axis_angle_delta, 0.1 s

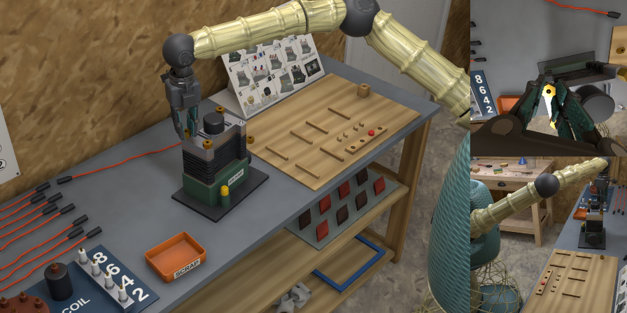R 857 103 243, 0 -1 -100, -63 -78 0, 22. Camera 92 1217 1197, 38 -69 -62, -88 -48 -1

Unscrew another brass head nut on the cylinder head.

position: 0.0 0.1 -0.2; rotation: -0.01 0.02 1.00 26.5; gripper: 0.0
